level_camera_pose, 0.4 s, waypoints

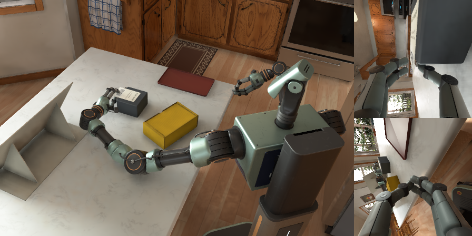R 347 1088 1414, -83 56 -8, 55 83 5, 0, tips 0 -6 145, 12 3 146, -12 3 146. L -251 1077 1332, 36 14 92, -5 99 -13, 19, tips 0 19 145, 12 -17 146, -12 -17 146. Base. Camera 2073, 3 67 74, 100 -4 0
R587772603417556492555583505000t500500500i500500500m500500500 L437769583536514592495599487019t500500500i500500500m500500500 B500500500

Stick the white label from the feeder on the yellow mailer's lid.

Rt500501499i500499499m500499500 L437769583536514592495599487007t500493500i500506500m500507500
